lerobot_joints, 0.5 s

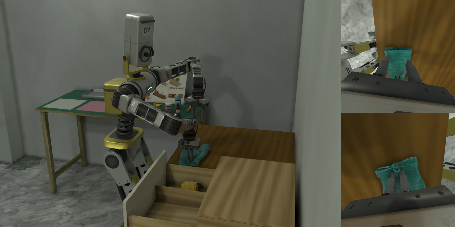R joints 76 23 -107 109 69 -73 2, 337 -44 801, 1 1 -100, -100 2 -1, 11. L joints 105 52 -106 129 94 -81 -26, 335 177 966, 0 0 -100, 98 -19 0, 44. Torso joints 420. Base. Camera 771 -1833 1679, -27 91 -32, 96 28 -2
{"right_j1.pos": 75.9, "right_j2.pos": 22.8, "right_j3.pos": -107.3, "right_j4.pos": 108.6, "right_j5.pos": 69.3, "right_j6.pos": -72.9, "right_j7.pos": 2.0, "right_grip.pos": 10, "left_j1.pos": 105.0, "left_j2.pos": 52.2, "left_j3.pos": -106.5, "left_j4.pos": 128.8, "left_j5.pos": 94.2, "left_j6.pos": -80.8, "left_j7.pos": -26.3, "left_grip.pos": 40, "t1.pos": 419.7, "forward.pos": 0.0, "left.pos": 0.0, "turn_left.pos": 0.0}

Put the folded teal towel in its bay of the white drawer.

{"right_j1.pos": 83.1, "right_j2.pos": 25.9, "right_j3.pos": -103.3, "right_j4.pos": 114.0, "right_j5.pos": 77.5, "right_j6.pos": -77.9, "right_j7.pos": 1.2, "right_grip.pos": 5, "left_j1.pos": 105.0, "left_j2.pos": 52.2, "left_j3.pos": -106.5, "left_j4.pos": 128.8, "left_j5.pos": 94.2, "left_j6.pos": -80.8, "left_j7.pos": -26.3, "left_grip.pos": 40, "t1.pos": 419.7, "forward.pos": 0.1, "left.pos": 0.0, "turn_left.pos": 0.0}
